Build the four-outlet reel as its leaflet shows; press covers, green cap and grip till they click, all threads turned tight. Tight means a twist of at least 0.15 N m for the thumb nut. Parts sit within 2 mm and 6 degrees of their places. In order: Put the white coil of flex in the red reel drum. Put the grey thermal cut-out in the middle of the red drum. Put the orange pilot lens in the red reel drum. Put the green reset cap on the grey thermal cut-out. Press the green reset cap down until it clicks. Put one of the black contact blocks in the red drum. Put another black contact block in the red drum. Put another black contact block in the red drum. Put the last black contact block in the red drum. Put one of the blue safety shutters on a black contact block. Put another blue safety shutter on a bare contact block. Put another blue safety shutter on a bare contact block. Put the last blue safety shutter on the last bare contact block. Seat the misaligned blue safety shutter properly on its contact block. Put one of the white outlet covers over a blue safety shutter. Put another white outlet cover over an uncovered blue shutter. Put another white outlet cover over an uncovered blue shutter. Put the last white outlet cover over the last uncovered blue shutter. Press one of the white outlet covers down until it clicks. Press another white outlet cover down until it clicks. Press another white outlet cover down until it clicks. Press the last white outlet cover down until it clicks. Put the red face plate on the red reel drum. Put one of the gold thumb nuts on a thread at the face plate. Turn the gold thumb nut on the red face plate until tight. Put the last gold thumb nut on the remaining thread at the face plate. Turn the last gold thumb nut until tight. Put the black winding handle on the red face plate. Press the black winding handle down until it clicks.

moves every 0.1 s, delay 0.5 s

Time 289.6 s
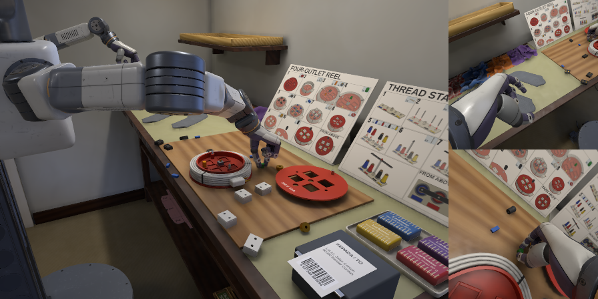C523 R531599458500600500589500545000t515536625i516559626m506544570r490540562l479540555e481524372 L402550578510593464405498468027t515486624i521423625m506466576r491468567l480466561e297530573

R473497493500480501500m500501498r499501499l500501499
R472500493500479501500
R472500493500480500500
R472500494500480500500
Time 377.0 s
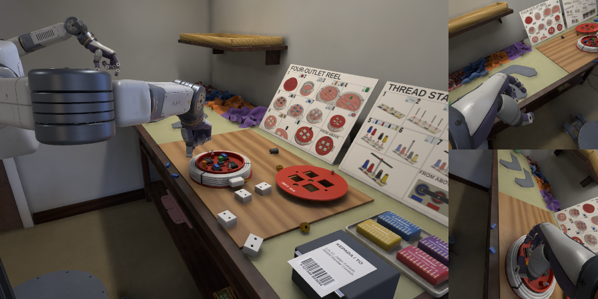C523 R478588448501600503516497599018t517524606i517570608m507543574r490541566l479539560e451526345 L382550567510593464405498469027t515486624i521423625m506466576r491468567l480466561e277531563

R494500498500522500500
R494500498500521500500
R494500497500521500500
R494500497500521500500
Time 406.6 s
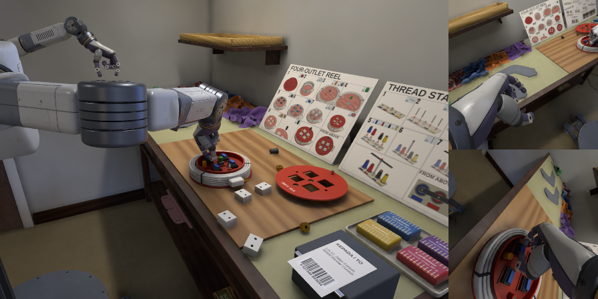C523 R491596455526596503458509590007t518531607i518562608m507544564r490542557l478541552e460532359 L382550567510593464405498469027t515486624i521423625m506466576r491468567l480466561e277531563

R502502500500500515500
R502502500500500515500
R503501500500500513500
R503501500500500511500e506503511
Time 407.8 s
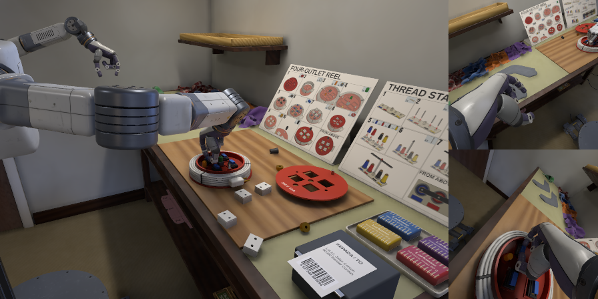C523 R491597455499600504457496590007t517531606i518562608m507544564r490542557l478541552e463535365 L382550567510593464405498469027t515486624i521423625m506466576r491468567l480466561e277530563

Rt500501499i500498499
Rt500499500i500501500
Rt500497500i500502500
Rt500496500i500503500
Ri500503500
Rt500499500m500500502r500500501l500500501
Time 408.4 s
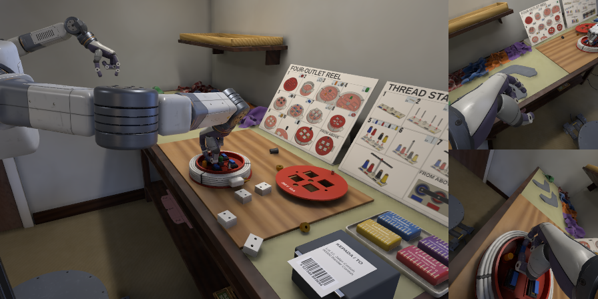C523 R491597455499600504457496590007t518531607i518562608m507544564r490542557l478541552e463535365 L382550567510593464405498469027t515486624i521423625m506466576r491468567l480466561e277530563

R500498500
R500493500
R500489500m500499503r500500502l500500502
R500488500i499500500m500499505
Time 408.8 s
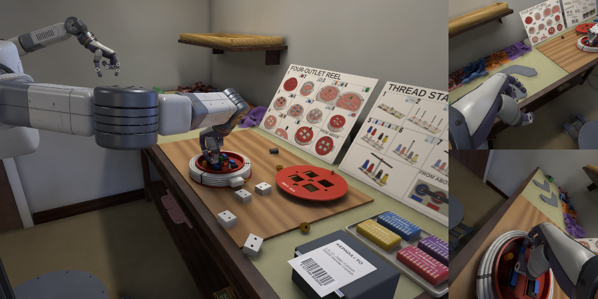C523 R491597455499600504457496590012t518528606i518564608m507544564r490542557l478541552e463535365 L382550567510593464405498469027t515486624i521423625m506466576r491468567l480466561e277530563

R500491500m500500506r501497504l501498503
Rm500500505r500498504l501498503
Rl501499502
Rm499500502r500500502l500500502
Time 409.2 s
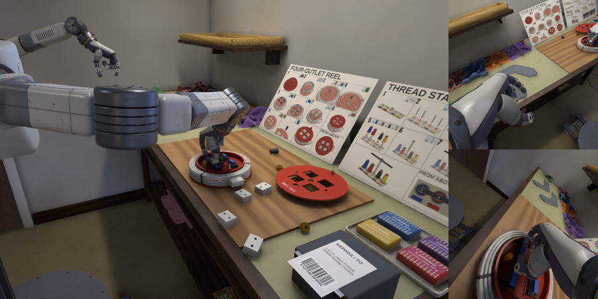C523 R491595455499600504457496590013t518527606i518566608m507544566r490542558l478541553e463535365 L382550567510593464405498469027t515486624i521423625m506466576r491468567l480466561e277530563

Rr500500502
R501500501t500505500i501495500r500501503l501500502
R505500503l501500502
R510500506i501494500
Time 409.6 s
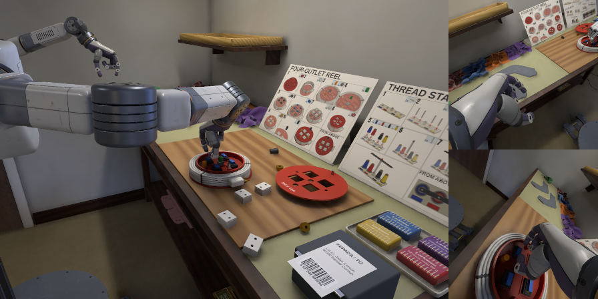C523 R491592455499600504457496590013t518527606i517566608m507544573r490539563l478539557e463534364 L382550567510593464405498469027t515486624i521423625m506466576r491468567l480466561e277530563

R514500507499500500500t500502500i501494500
R515501508i500494500
R516500508t499502500i500494500e506498518
R515500508t500503500i501494500
R515501507500500500500t500504500i501495499
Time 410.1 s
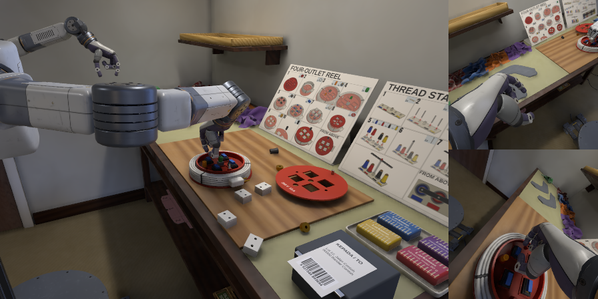C523 R492592455499600504457496590007t518531607i518562608m506544574r490540566l479539559e463534366 L382550567510593464405498469027t515486624i521423625m506466576r491468567l480466561e277530563

R512505507t500504500
R508509504t500504500i500498499
R504510502
R502508500t500504500
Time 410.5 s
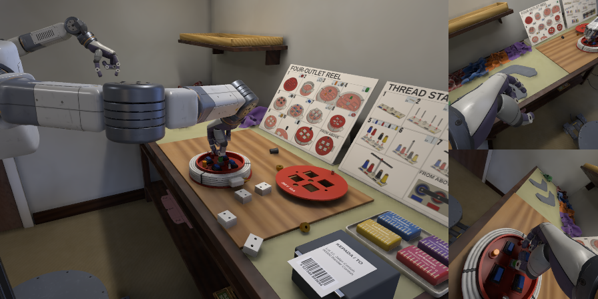C523 R498592458498600503457497590001t517533607i518556609m506543574r490541566l479539560e465534372 L382550567510593464405498469027t515486624i521423625m506466576r491468567l480466561e277530563

R500503500t500505500
Rt500500499
Rt500500499i500497499m500500499r500500498l500500498
Rt500500499m500500498r500500497
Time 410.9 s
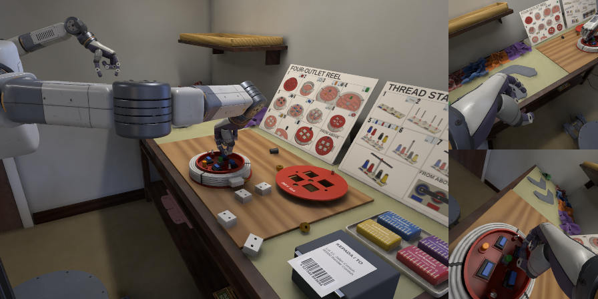C523 R502595461498600503457497590000t517538607i519552608m506544574r490541566l479539560e467536376 L382550568510593464405498469027t515486624i521423625m506466576r491468567l480466561e277530563

Rm500500497l500500498
R499496499r500500498l500500498
R497490498
R488488494
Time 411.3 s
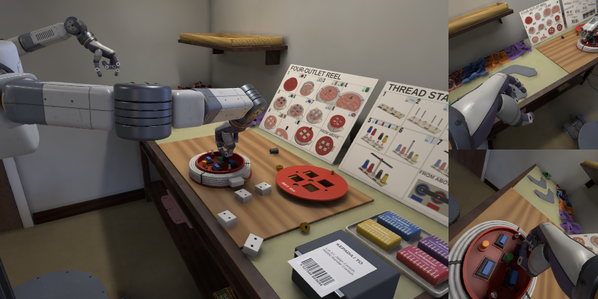C523 R502596461498600503457497590000t517540607i519552608m506544574r490541566l479539560e467536377 L382550567510593464405498469027t515486624i521423625m506466576r491468567l480466561e277530563

R477493488e493492477
R472499486
R475502487m500500499
R484506492
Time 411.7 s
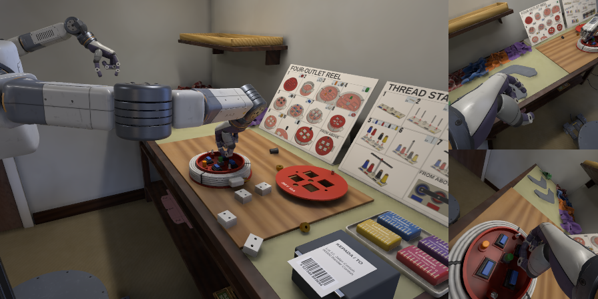C523 R502595460498600503457497590000t517539606i519551608m506544571r490540563l479539557e466536376 L382550567510593464405498469027t515486624i521423625m506466576r491468567l480466561e277530563

R493510496
R498510499
hold
hold
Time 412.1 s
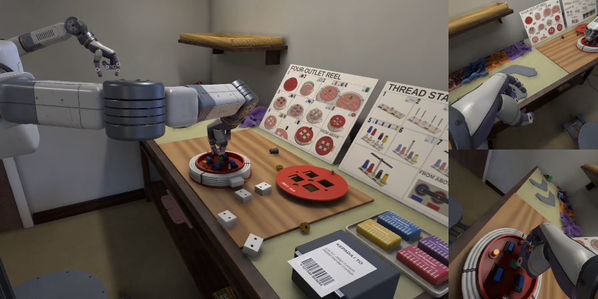C523 R494593456499600503457497590000t517539606i519551608m506544571r490540563l478539557e464534367 L382550567510593464405498469027t515486624i521423625m506466576r491468567l480466561e277530563

R501495497
R504489493
R510489483
R514495473
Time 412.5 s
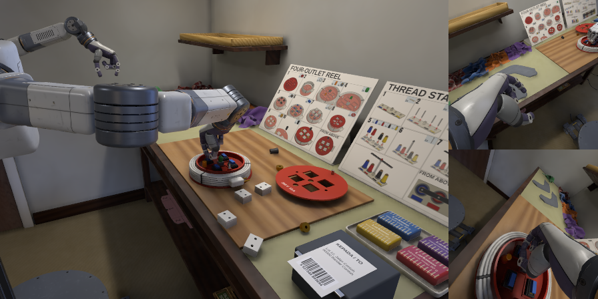C523 R490596455498600503457497590000t517539606i519551608m506544570r490540563l478539557e463535365 L382550568510593464405498469027t515486624i521423625m506466576r491468567l480466561e277530563

R515501470
R512503475e495499490 Le500501500
R508507485
R504510494
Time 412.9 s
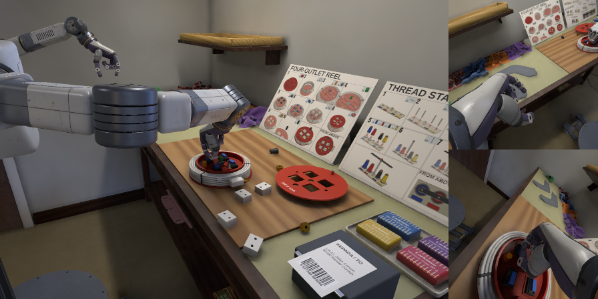C523 R491593453498600503457497590000t517539606i519551608m506544570r490540563l478539557e462534363 L382550568510593464405498469027t515486624i521423625m506466576r491468567l480466561e277530563

R501509499
hold
hold
hold
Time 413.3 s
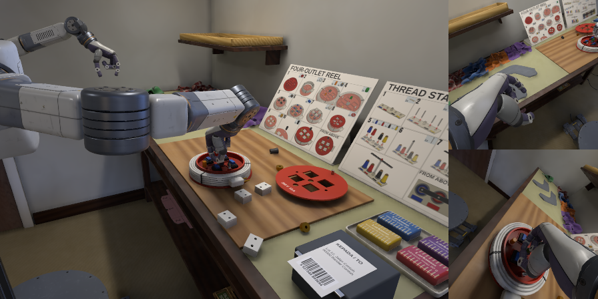C523 R497593443498600503457496590000t517539606i519551608m506544570r490540563l478539557e460534359 L382550567510593464405498469027t515486624i521423625m506466576r491468567l480466561e277530563

R502495501
R505489503
R515489508
R524495513
R527501514
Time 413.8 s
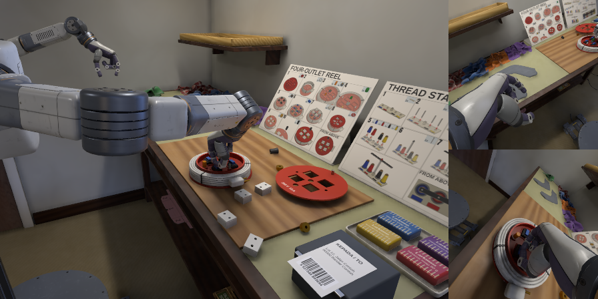C523 R497596442498600503457497590000t517539606i519551608m506544570r490540563l478539557e460535359 L382550567510593464405498469027t515486624i521423625m506466576r491468567l480466561e277530563

R523504512
R514507507
R506510502e503501508
R502508500
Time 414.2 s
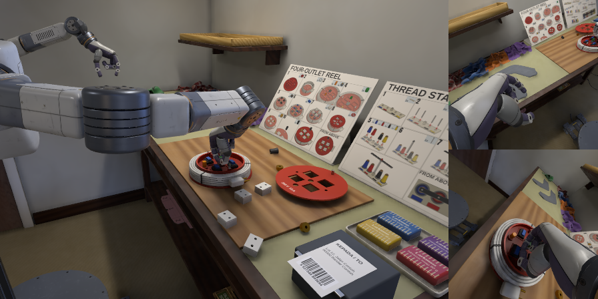C523 R501592444498600503457497590000t517539606i519551608m506544570r490540563l478539557e462535364 L382550567510593464405498469027t515486624i521423625m506466576r491468567l480466561e277530563

hold
R500504499
hold
R500504499
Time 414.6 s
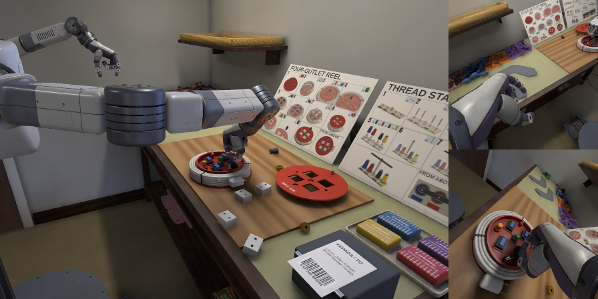C523 R508594448498600503457497590000t517539606i519551608m506544570r490540563l478539557e465536371 L382550568510593464405498469027t515486624i521423625m506466576r491468567l480466561e277530563

R501504500
R502504501
R503504500
R502504498
R500503496
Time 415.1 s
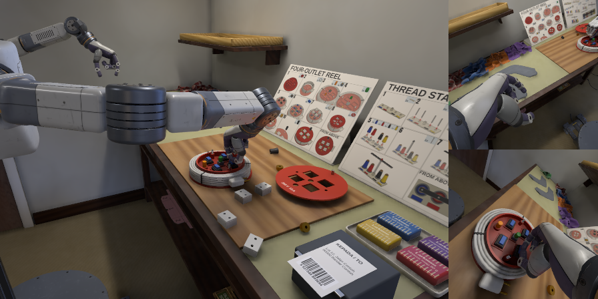C523 R509595448498600503457496590000t517539606i519550607m506544570r490540563l478539557e465536371 L382550567510593464405498469027t515486624i521423625m506466576r491468567l480466561e277530563

R498503496
R496503498
R496503500
R497503502
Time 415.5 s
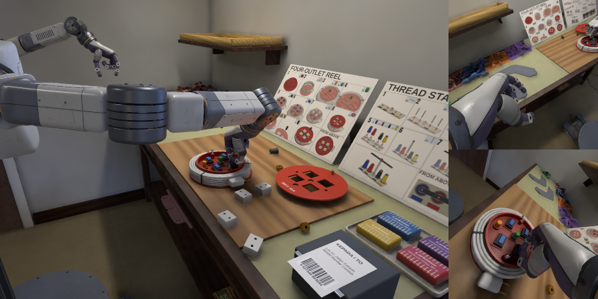C523 R509595448498600503457496590000t517539606i519550607m506544570r490540563l478539557e465536372 L382550567510593464405498469027t515486624i521423625m506466576r491468567l480466561e277530563

R498503503
R500502504
R501502503
R503503502
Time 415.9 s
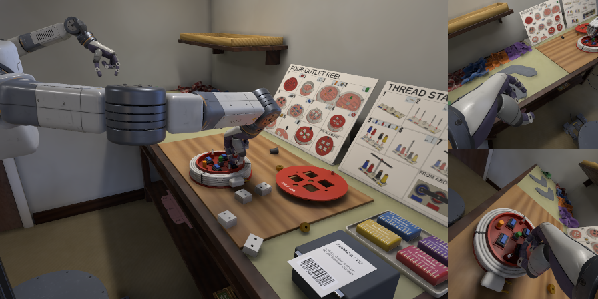C523 R508595447498600503457496590000t517539606i519550607m506544570r490540563l478539557e465536371 L382550567510593464405498469027t515486624i521423625m506466576r491468567l480466561e277530563

R504503500
R503503499
R500503498
R498503498
